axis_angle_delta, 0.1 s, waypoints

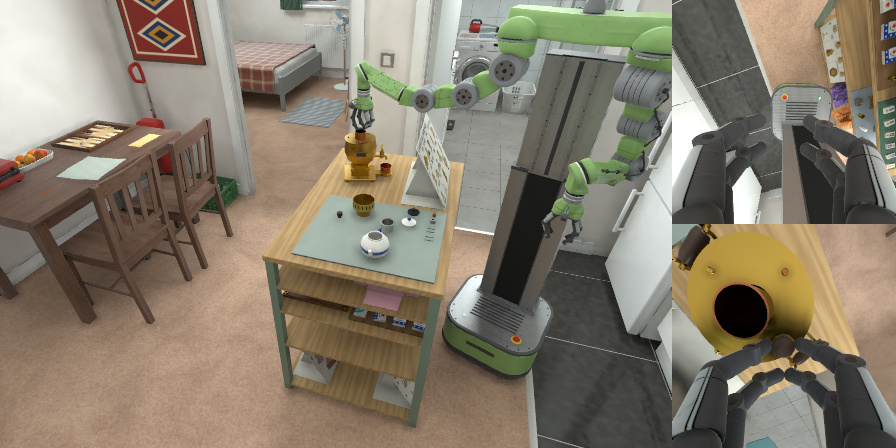R 125 -798 1082, 1 0 -100, -11 -99 0, 24, tips 18 -20 147, 18 20 147, -18 7 143, -18 -8 143. L 237 133 935, 0 0 -100, 0 -100 0, 40, tips 18 28 146, 18 -28 146, -18 -28 146, -18 28 146. Base. Camera 1587 211 1794, -63 -51 -58, -62 78 -2

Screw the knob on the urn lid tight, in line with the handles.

right position: 0.2 -1.0 0.0; rotation: -0.01 0.01 1.00 34.6; gripper: 2.7; thumb: 0.0 -0.1 0.0; index: 0.0 0.1 0.0; middle: 0.0 0.2 0.0; ring: 0.0 -0.2 0.0
left position: -0.1 0.0 0.0; rotation: 0.78 -0.62 0.00 0.5; gripper: 4.0; thumb: 0.0 0.0 0.0; index: 0.0 0.0 0.0; middle: 0.0 0.0 0.0; ring: 0.0 0.0 0.0
base: 0.0 0.0 0.0
